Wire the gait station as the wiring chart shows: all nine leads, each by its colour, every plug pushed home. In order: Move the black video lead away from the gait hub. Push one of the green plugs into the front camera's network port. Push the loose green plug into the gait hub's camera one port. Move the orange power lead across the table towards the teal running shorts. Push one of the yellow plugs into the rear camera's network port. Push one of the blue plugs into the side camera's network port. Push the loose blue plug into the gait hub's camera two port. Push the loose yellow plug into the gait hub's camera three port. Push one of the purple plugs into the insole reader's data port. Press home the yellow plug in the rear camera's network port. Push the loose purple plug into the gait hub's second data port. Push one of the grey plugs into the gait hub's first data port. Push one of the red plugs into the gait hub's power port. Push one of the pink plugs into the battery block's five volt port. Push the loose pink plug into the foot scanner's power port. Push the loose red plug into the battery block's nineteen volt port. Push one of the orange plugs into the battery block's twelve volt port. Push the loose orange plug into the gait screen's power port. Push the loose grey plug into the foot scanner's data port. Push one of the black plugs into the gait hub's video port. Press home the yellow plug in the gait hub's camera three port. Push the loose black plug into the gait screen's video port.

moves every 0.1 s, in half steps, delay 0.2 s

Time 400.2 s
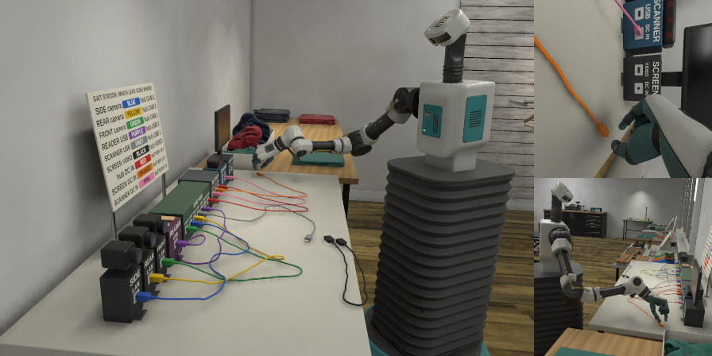C517 R497619703468575559412500453009t516530625i515565626m507543574r490540566l479539560e609591708

R507504492502494501500
R510512487502488501500
R510520487500488500500
R509522489500490500500
R507522492500494500500
R503516495
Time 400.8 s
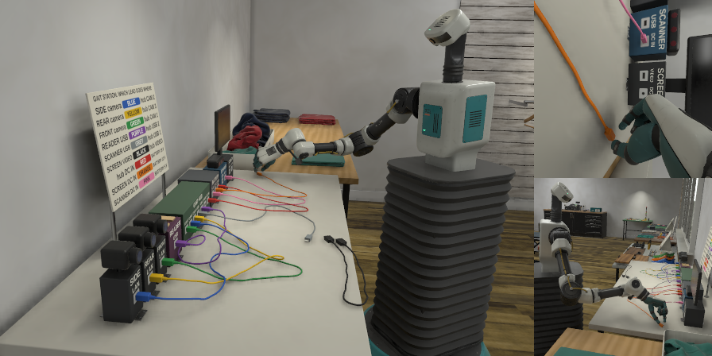C517 R498623701464574557415500447009t516530625i515565626m507543574r490540566l479539560e611591709

hold
R501500498
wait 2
Rt500505500i501494500
hold
Rt500506500i501493500
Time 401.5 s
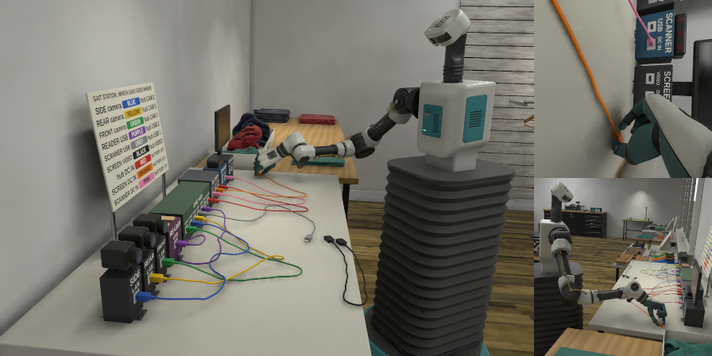C517 R498626700463574556416500445009t515530625i515564626m507543574r490540566l479539560e612593708

Rt500505500i501492499
Rt500505500i501492499
Rt500502499i501495498
Rt501512496i502485495m500500499r500500499l500500499
Rt503523490i505476489m500500497r500500497l500500497
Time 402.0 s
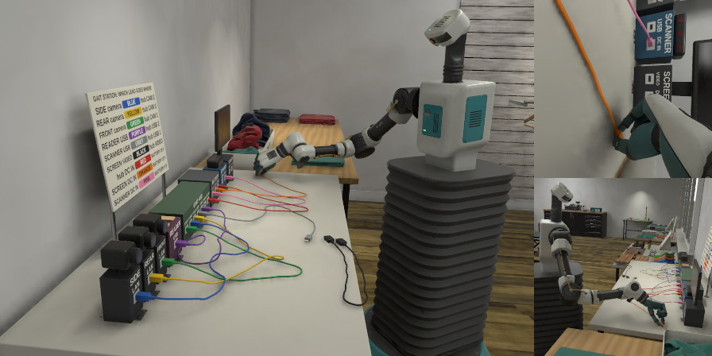C517 R498626700463574556416499445001t515535625i515559627m507543574r490540566l479539560e612593708

Rt504530486i506470485
Rm500500497r500500497
R503484502501496498500i506470485m500500497r500500497l501501498
R503458502501488498500m500500497l501501498
R499438495504474493500m500500497r500500497l501501498
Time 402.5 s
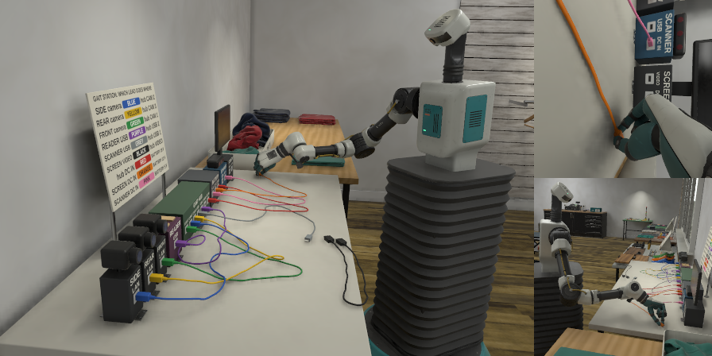C517 R498626700463574556416499445000t515537624i516558626m507544571r490540563l479540557e612593708

R493434484508462486500t503525489i505472487m500500497r500500497l500500498
R487446474506454485500t504528487i506470485m500500497l500500498
R480462466500450488500m500500497r500501497l500500498
R476480461495452493500m500500497l500500498
R473492462492454498500l500501498
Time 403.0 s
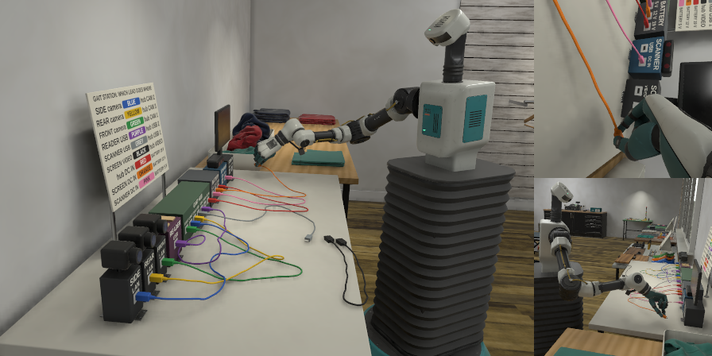C517 R496614698455575549434509426000t515537624i516558626m507544567r491540559l479540554e608578718

R473500466492456502500
R473504471491458504500m500501499r499501499l500501499
R472508480492462507500
R469514489494468510500
R464514498496476511500
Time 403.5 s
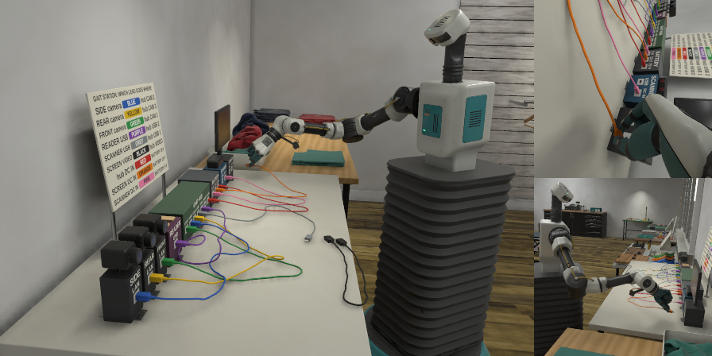C517 R488613687440578520473504404000t515537624i516558626m507544563r490542556l478542551e599579712

R461510503499484506500t503521491i504477490m500500499r500501499
R471504502501490503500t502513496i503485495
R487498499
hold
R504494500
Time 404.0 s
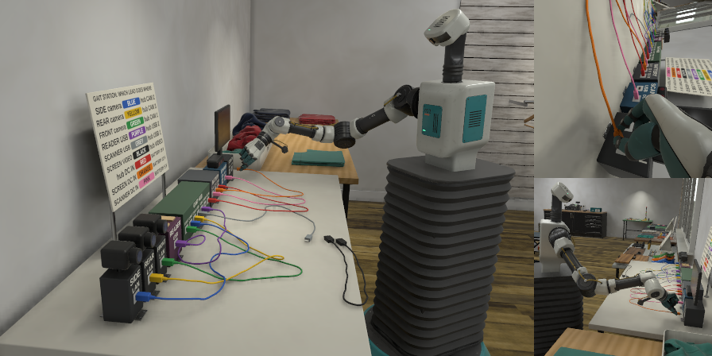C517 R478616687433574508489500401000t515537624i518558626m507545562r490543556l478542551e591581703

Rt503514495
hold
R503496499
R501494503499500497500
R500494504499498495500
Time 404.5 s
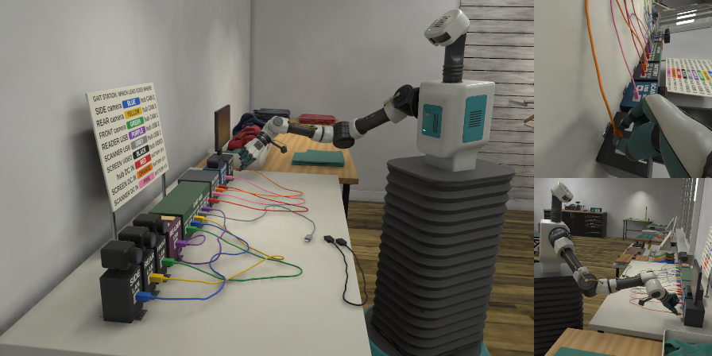C517 R478616687433574508489500401000t515536624i517558626m507545562r490543556l478542551e590581702

R498494503
R497494501
R498494499
hold
hold
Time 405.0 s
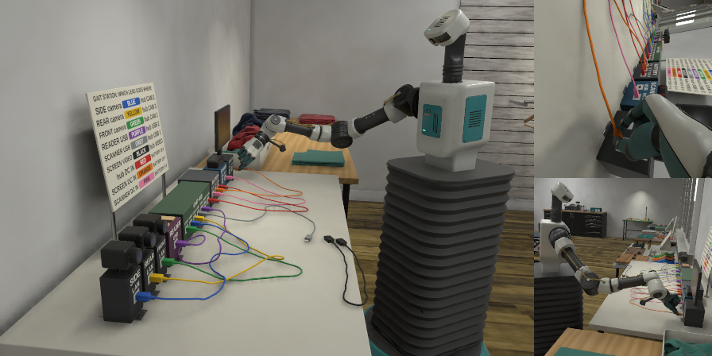C517 R477616688435576507490500401000t515536624i517558626m507545562r490543556l478542551e588580700

hold
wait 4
R502494497t504514495i501485494
R498494496
R494494499
R492496502
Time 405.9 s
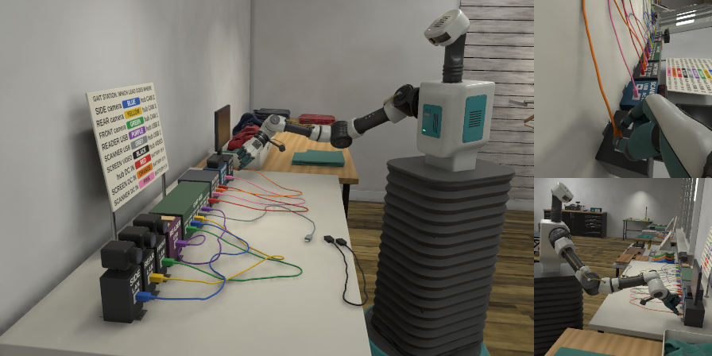C517 R477616687435576507490500401000t516536624i516558626m507545562r490543556l478542551e587580700

R495496501
Rt500514495
Rt500517494i503482493
Rt500520493i504480492
Rt501526489i505474488m500500501
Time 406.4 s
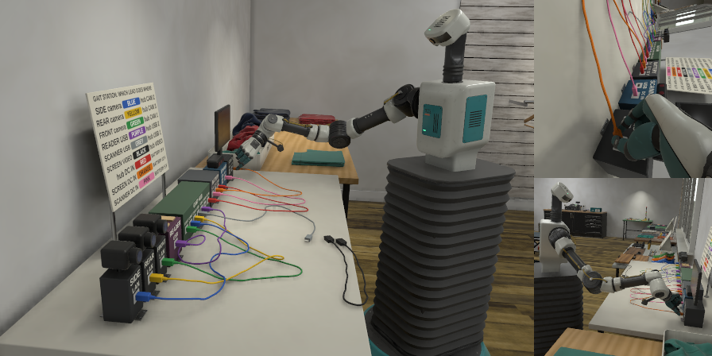C517 R475616687435576506490500400000t518536624i516558626m507545562r490543556l478542551e585579697

R500496504t503536481i507464479
R501496505t504540477i505459474
Ri508459474
hold
R501494503
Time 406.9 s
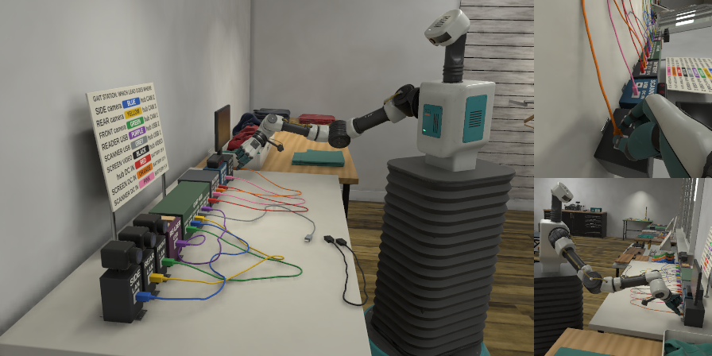C517 R475616688435576506490500400000t516538624i516558626m507545563r490543556l478542551e585579697

hold
hold
R500494504502500501500
R499494506502498501500t505537478
hold
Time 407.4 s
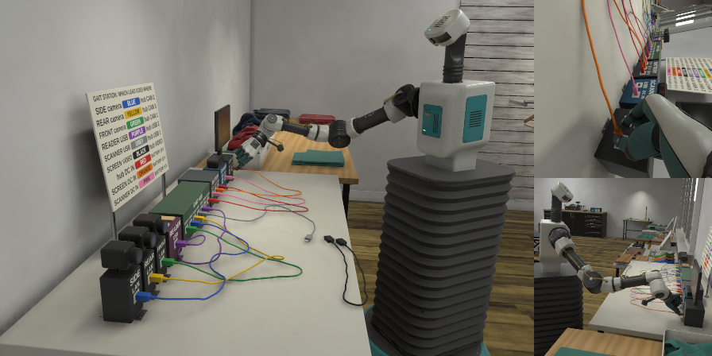C517 R475616688435576506490500400000t516539623i516559626m507545563r490543556l478542551e585579697

hold
R494496506499500502500
R489496507499498502500t505536480
R484496507502496501500
R483496506
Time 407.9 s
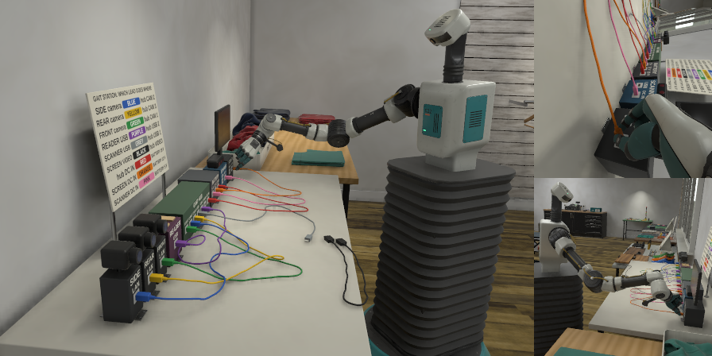C517 R474616689435576504492499400000t516540623i516560626m507545563r490543556l478542551e584578697

R482496508501500503500
R483498509501498503500
R487496511502496504500t504536478
R488496509503494502500
R489496507502496501500
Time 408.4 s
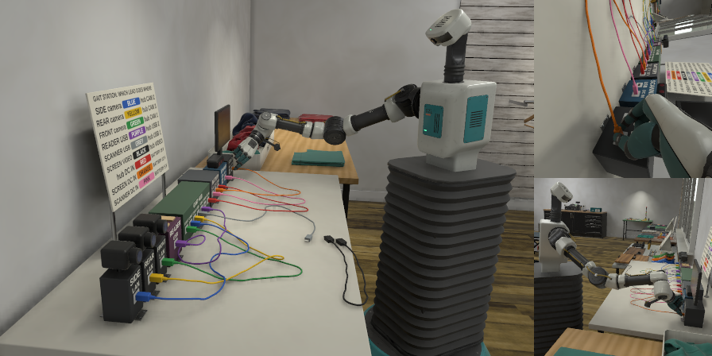C517 R473616689435576502497499400000t518542623i516561627m507545563r490543556l478542551e578575692

Rt502532480i509453472
R492496502501502503500
hold
hold
R500494500
R509492496
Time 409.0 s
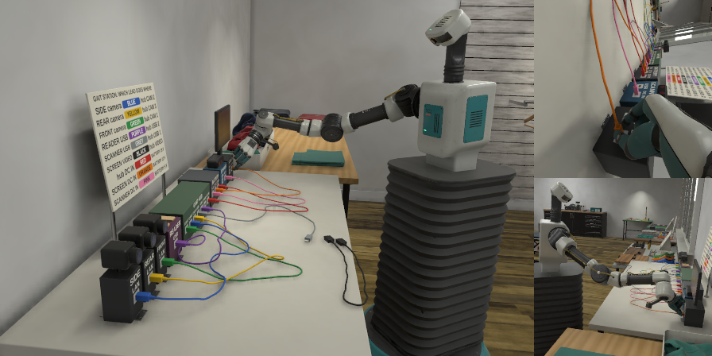C517 R472616690435576499501500400000t519545621i516564627m507545563r490543556l478542551e575571690

R509494496
hold
R506492497t502526486i508458479m500500499
Rt502525487i508459480
Rt503529484i509456477
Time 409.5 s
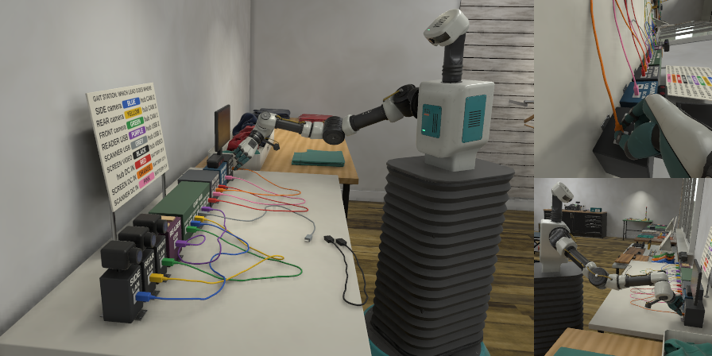C517 R473616690435576500500500400000t518544621i515564627m507545563r490543556l478542551e579574693

Rt503525487i507464484
Rt501510496i502488496
R504494498t500500499i500502500
R504492498t500498500i500504500
Rt500496500i500505500
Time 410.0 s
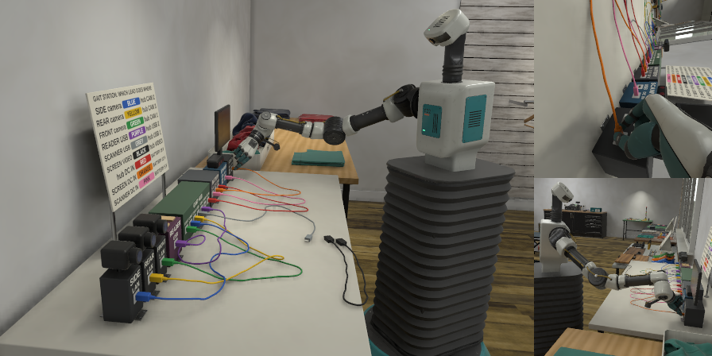C517 R473616689435576500499500400000t518542622i515563627m507545562r490543556l478542551e579575693

R506490497t499487501i500506498m500499505r500499504l500498504
R509488496t498486502i500503499m500497506l500499503
R522474498500498500500t498489502i500500499m499499509r500498507l501498506
R535458495498492499500i500498500r500499504
R547450474499482495500t499499500m500500503l500500503
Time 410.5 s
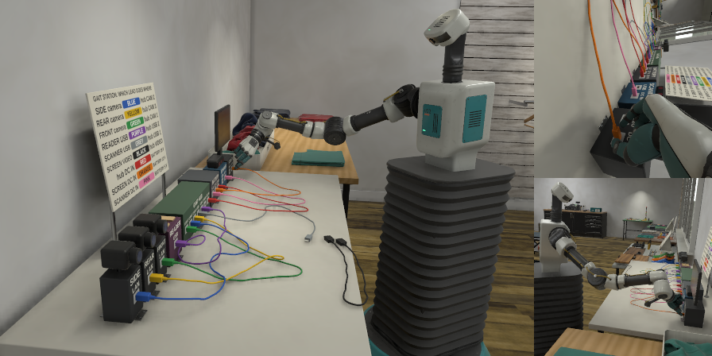C517 R474614689435576500499500400012t517529624i515570626m507543567r490542559l478540554e580575694

R550454445498474492500t499500500i500498500m500500502r500500502l500500502
R536472412497472494500m500500502r500500502l500500502
R522490388497474498500r500500502
R510500377496478500500m500501502r500500502
R509502376495480501500l500500501
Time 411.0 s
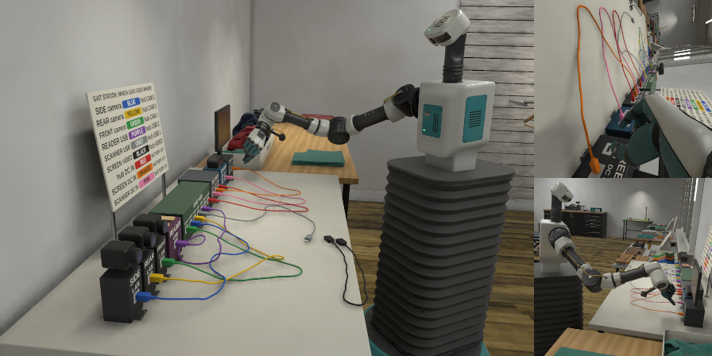C517 R484605675439578487518498402013t515527624i515568626m506543573r490541564l478539558e585576700

R508502380495480501500
R509502383495482504500
R509502392496486502500
R507500412497490501500
R504498449
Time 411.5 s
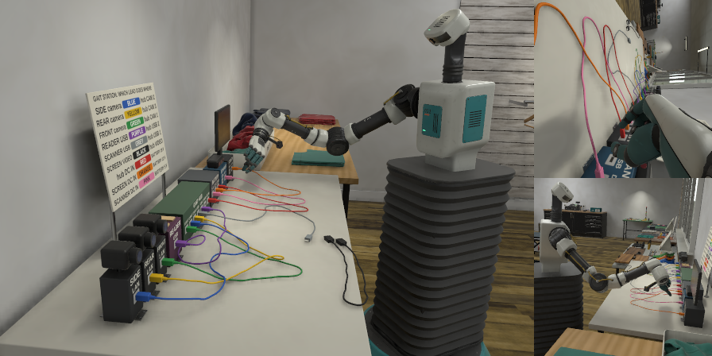C517 R485607643441576474535495406014t515527624i515567626m506543574r490541566l478539560e581584684

hold
hold
R503496502
R503496499500498500500 B500500501
R504496498 B497497508
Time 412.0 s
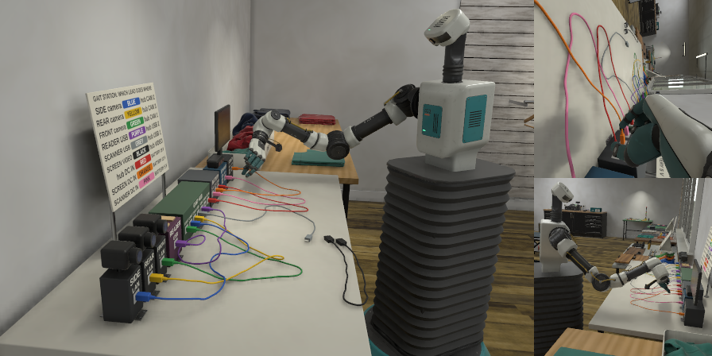C517 R486608634442576471538494408014t515527624i515567626m506543574r490541566l478539560e579587676

B493493520
B488487535
B484482548
B480478559
B478475568
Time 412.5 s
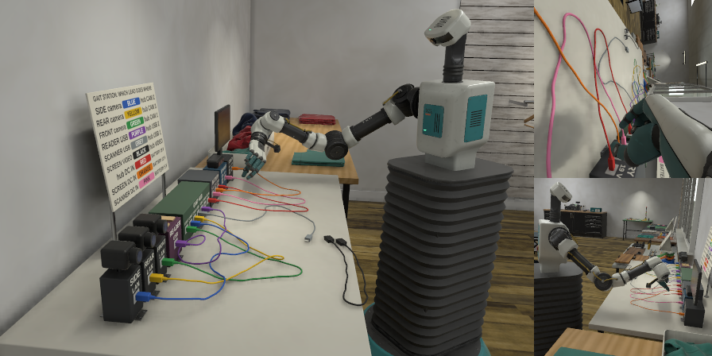C517 R487607623445576466547494412014t515527624i515567626m506543574r490541566l478539560e576587674

B477473572
B476472575
B476472574
B477474569
B480477562
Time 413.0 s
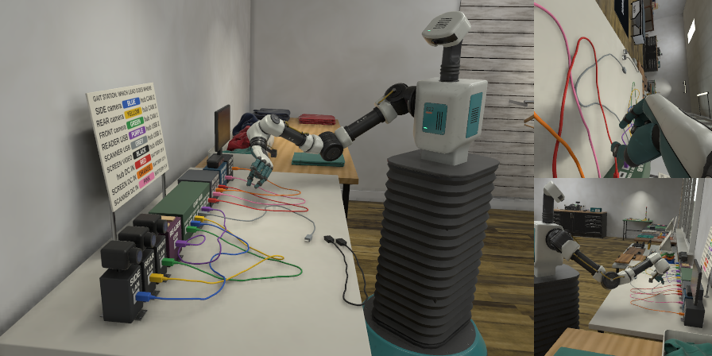C517 R494608597455576454567494426014t515527624i515567626m506543574r490541566l478539560e569586668

B483481551
B487486539
B492491525
hold
hold
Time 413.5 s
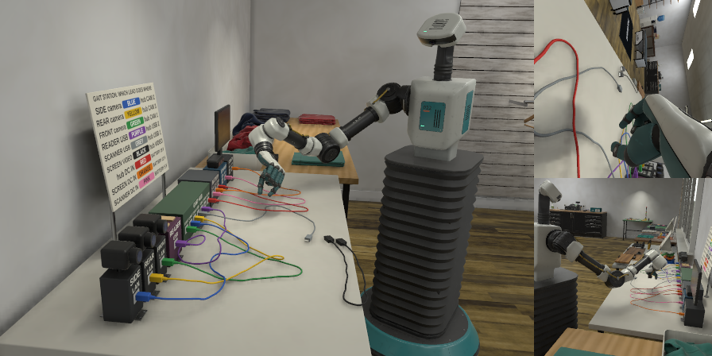C517 R505607577465576446580494440014t515527624i515567626m506543574r490541566l478539560e564587660

hold
hold
hold
R523498472499496502500
R546500436499492502500
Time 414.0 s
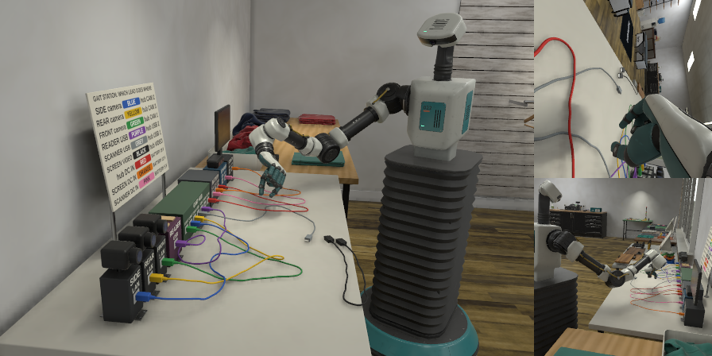C517 R505608577465576446580494440014t515527624i515567626m506543574r490541566l478539560e564587660

R564502412499490502500
R567502407500488504500
R571502404500486504500
R568502405500486504500
R566504409500486504500
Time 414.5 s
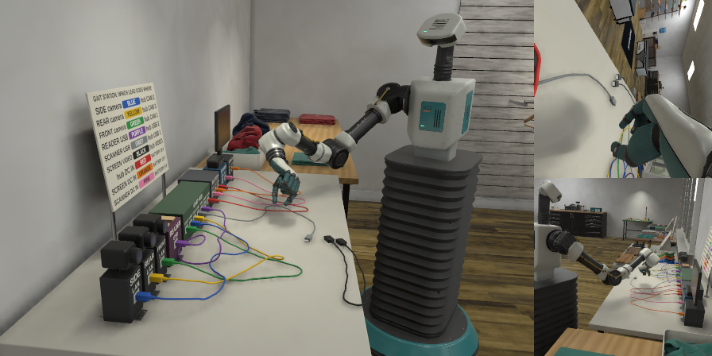C517 R520609556469575442585496448014t515527624i515567626m506543574r490541566l478539560e573589642

R565508415500488504500
R558518427501490505500
R547528446501492505500
R528532475
R516534496
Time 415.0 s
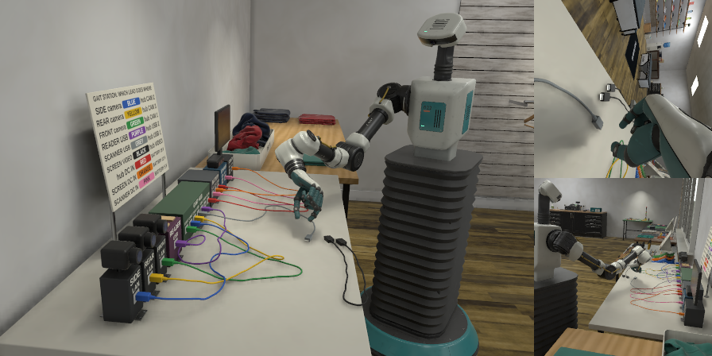C517 R534613536472575440590499457014t515527624i515567626m506543574r490541566l478539560e581587627

R507520504
R503504502
R502496501
hold
R502498501500498500500
R503504502
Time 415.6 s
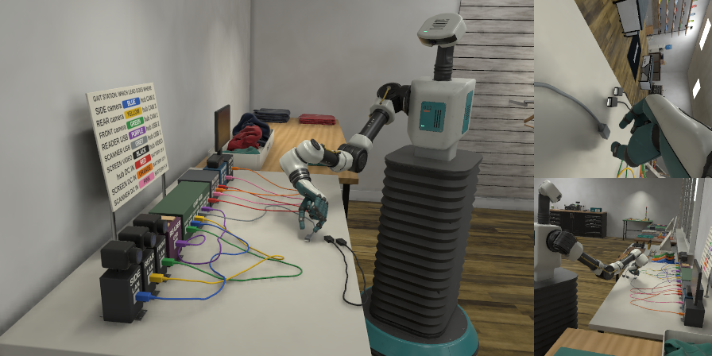C517 R537619534472574439591500458014t515527624i515567626m506543574r490541566l478539560e584588625

R505512503500496500500
R507520504500496500500
R503520502499496502500
R503520502
R503516502
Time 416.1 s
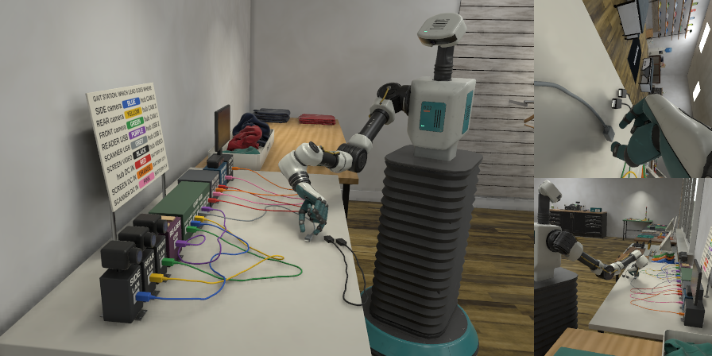C517 R537623535474574438592500460014t515527624i515567626m506543574r490541566l478539560e584588626

R503508502
hold
hold
Rt500505500i500494500
hold
R503498499t500505500i500493500
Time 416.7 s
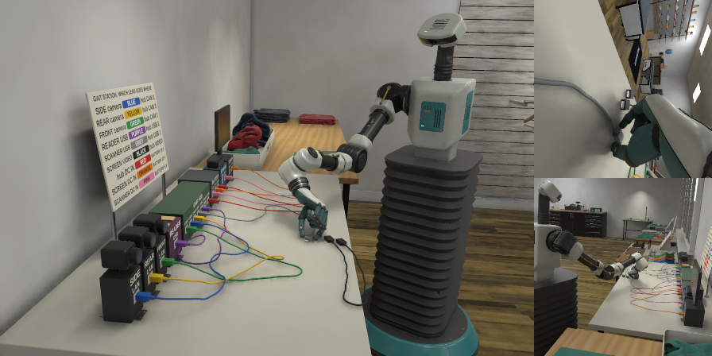C517 R537626535474574438592500461014t515527624i515567626m506543574r490541566l478539560e584588626

Rt500505500i501493500
Ri501493500
Rt500506498i501492497
Rt502518493i503482492m500500497r500500498l501500498
Rt504529488i506472486r500500497
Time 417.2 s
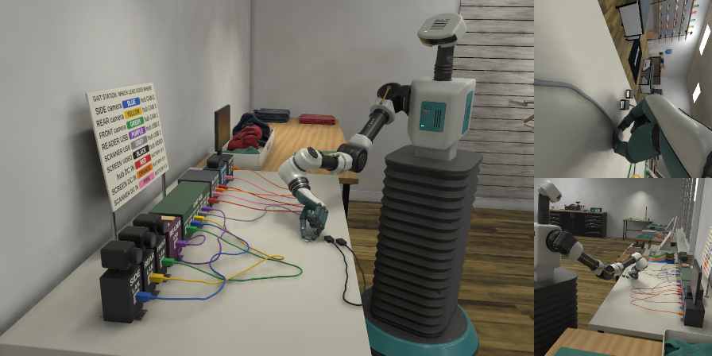C517 R537626535474574438592500461005t515532625i515560627m506544574r490541566l478539560e584588626

R502492501t504530486i506471485m500500497l501500497
R502468504500504500500t504530487i506470485m500500497r500500497
R500438509500510500500t502522491i504477490m500500497r500500497l501500498
R487428534500516500500t501513496i502485495m500500497l501500498
R472436562501522498500m500500497r500500497l500500498
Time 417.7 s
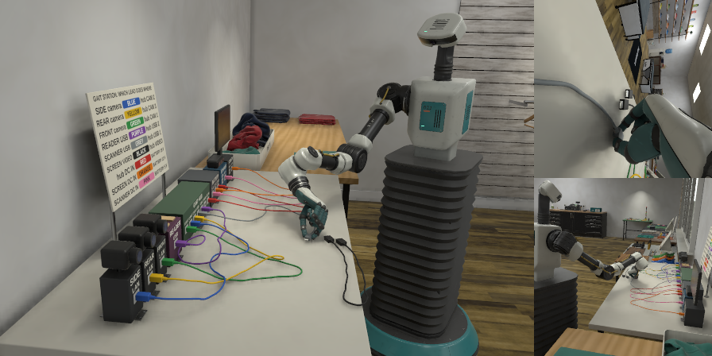C517 R537622535473574438591500459003t515534624i516559625m507544570r490541562l479539557e584589627

R459458587499528497500t503516495i500482493m500500497l500500498
R451478601499532497500t504519493i504479491m500500497r500501497l500500498
R448494606501534498500t504523492i504477490m500500497l500501498
R447496608502536501500t504526490i505474488m500500497r500501498l500501498
R448498606502536501500t504529488i503472486m500501498
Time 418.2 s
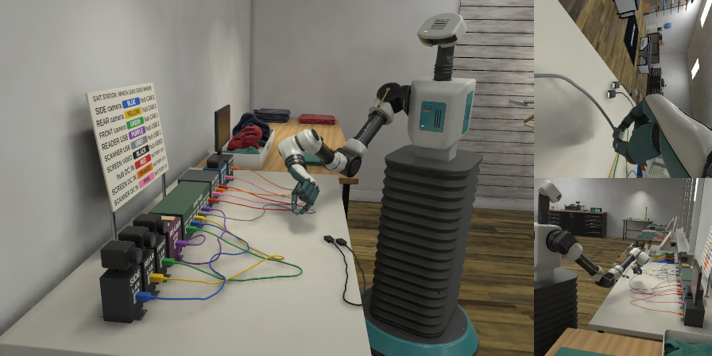C517 R528611552462575445581498441004t515533624i516559626m507544566r490541559l479539554e581597642

R449498605500536500500t505525490i500474488r499501499l500501499
R448498606502536501500t506523491i503476489m500501499r499501499l500501499
R448498606501536503500t505515495i501484494
R448498604502536501500i502485494r500501499l500501499
R448498604503536502500t503519493i503482493
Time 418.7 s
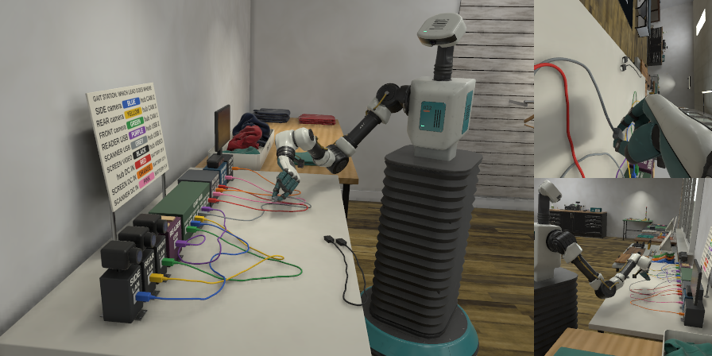C517 R512611584445575464555499416004t515533624i516559625m507545563r490542556l478541551e574598678

R447496605503536502500t501516495i502485495r500501499
R447496605504536500500t500514496i502486495
R448496604505534499500
R446498603507534499500t500513496
R449498598504534500500
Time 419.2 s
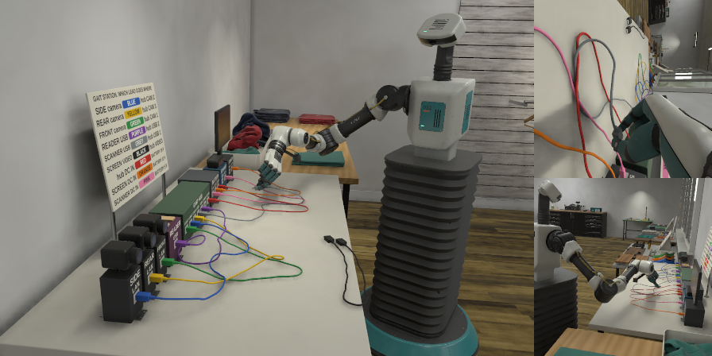C517 R498611610437576483528502404004t517533624i516560626m507545562r490543555l478542551e569587701

R453500586502532501500
R457502572496526502500
R460506558492522507500
R459512539494518506500
R459518523496512502500t501515495i503484494
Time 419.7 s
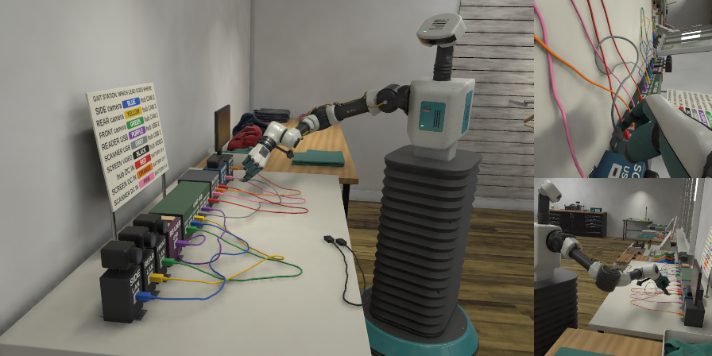C517 R484612634435576503500503400004t517533624i516559626m507545562r490543555l478542551e565563718

R464514507499508502500
R468506503t500514496i502485495
R484500500500502500500t500517494i503482493
Rt500515495i503484494
Rt500514496i502485495
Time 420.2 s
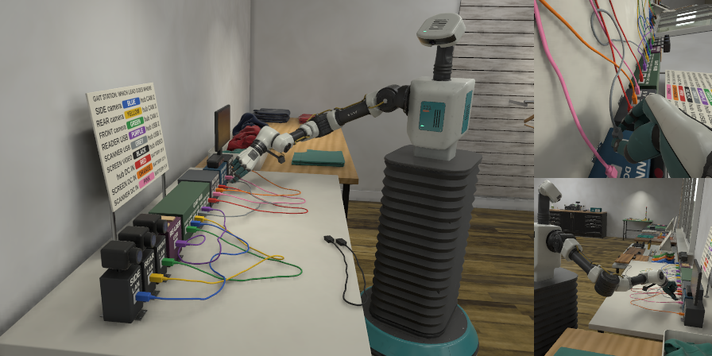C517 R473616640433574507489500401004t517533624i516559626m507545562r490543555l478542551e567573713

Ri502485495
R503496499
R498496499501498503500
R495496501500494504500
R492496502500496504500
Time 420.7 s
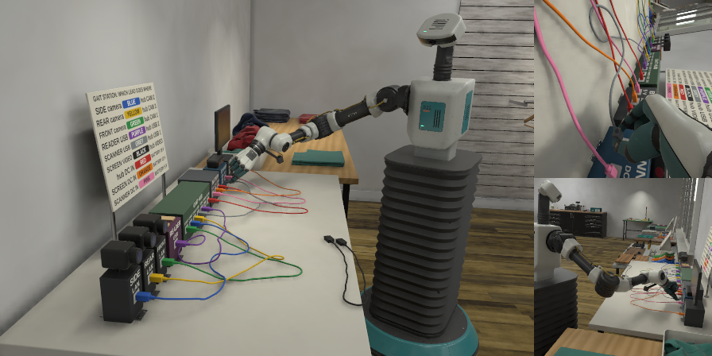C517 R472616640434574507489500401004t516533624i516559626m507545562r490543555l478542551e567574712

R492496502
R496496500
hold
hold
hold
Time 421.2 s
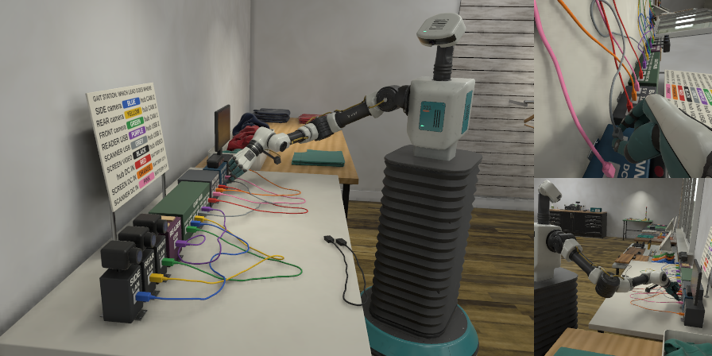C517 R470616640432573506491500400004t516533624i516559626m507545562r490543555l478542551e567575711

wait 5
R500496500
R495496501
R492496502
Rt500515495i503484494
Rt500519493i503481492
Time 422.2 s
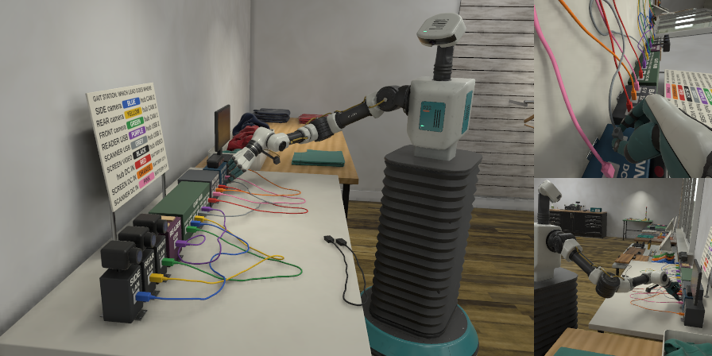C517 R469616640432573506491500400004t516533624i516559626m507545562r490543555l478542551e566576710

Rt500522492i504478491
Rt501524490i505476489
R499496502t501531486i506469485
R498496503500498500500t502536482i507465480
R497496505500496500500i508464479
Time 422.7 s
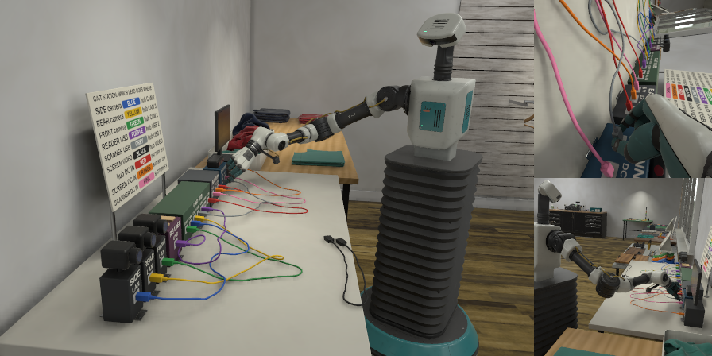C517 R468616640432573506491499400004t517533624i516559625m507545562r490543555l478542551e566576709

R494498506
R488498505499496502500
R485498505
R485498505502498501500
R483500506502498501500
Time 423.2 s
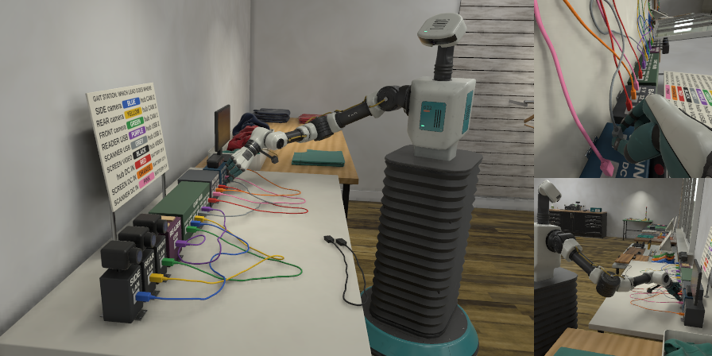C517 R468616641432573503494499400003t517534624i516559625m507545562r490543555l478542551e566575709

R481500505502496501500
R487500506502494501500
R488500509501492503500t503536482
hold
hold
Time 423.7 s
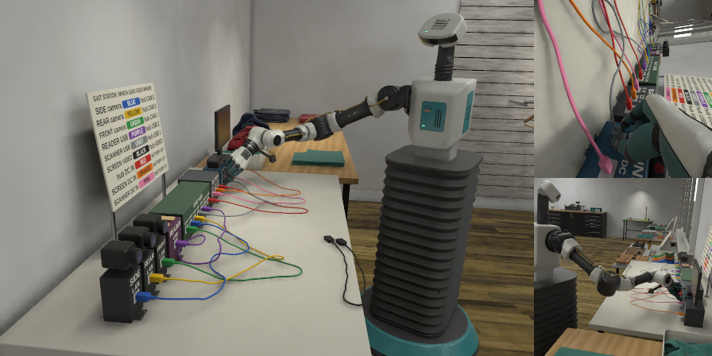C517 R466616641432573500500499400003t518534624i516559625m507545562r490543555l478542551e565574708

R487500506502500501500
hold
hold
R500498504
R511498501
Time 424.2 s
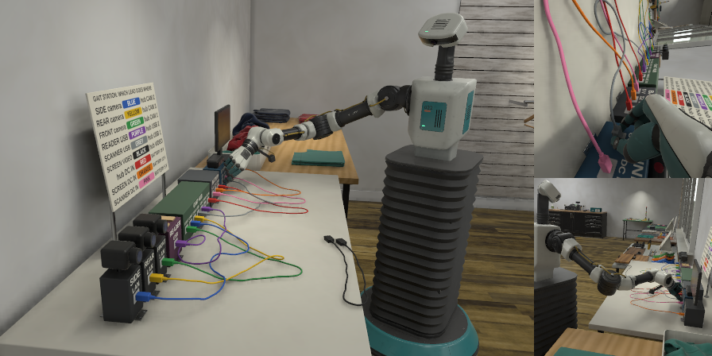C517 R466616641432573499501499400002t519535624i516559625m507545562r490543555l478542551e564574708

R512498500
R509496500
hold
hold
R504496500t502519493i504480492
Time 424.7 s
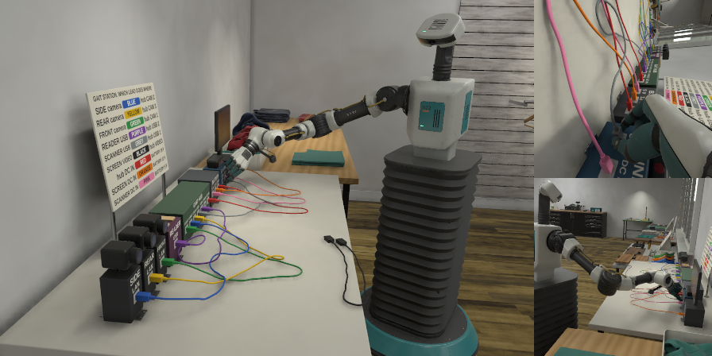C517 R467616641431573499500499400003t517535624i516560626m507545562r490543555l478542551e565572711

R505496499t501500500i500500501
R505494499t500498500i499502500
Rt500496500i499504500
R505492499t499492500i499508499m500500502r500499502l500499501
R509488500t498491500i499508499m500497504r500498506l501497503
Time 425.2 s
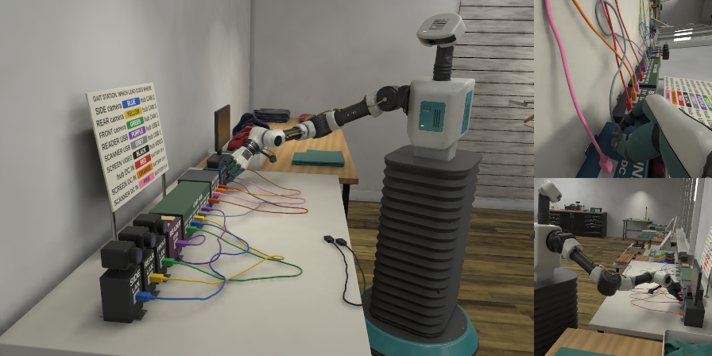C517 R467616641431573500500500400006t517532624i515562626m507545562r490543555l478542551e565573710

R515478502500504500500t498494500i499505499m500500506r500499504l500498504
R525468500502508497500t499498500i500501500m500500506r500498504l501498506
R531462495509514492500m500500506r500499505
R534462489517522487500m499499505l501500504
R542468475514534487500t499501500r500500504
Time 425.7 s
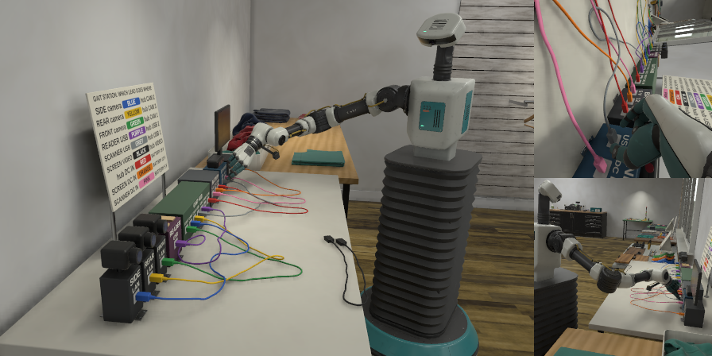C517 R471611641434575505495502400018t516524624i515570626m507544570r490540562l478539557e564567714

R548476461508542493500m500500502l500500502
R549486447503546499500m500501502
R547494437498548499500r500500501
R550502429498542496500
R548506428496534495500
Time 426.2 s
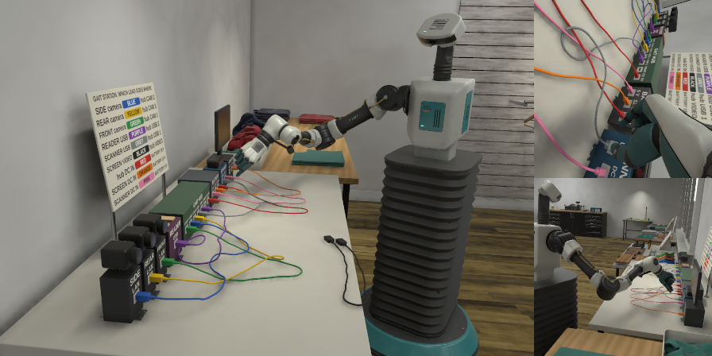C517 R483606632446578532460509409016t515525624i515569626m506544574r490540566l478539559e569589694

R532502452498520496500
R515498481
hold
hold
R503498499
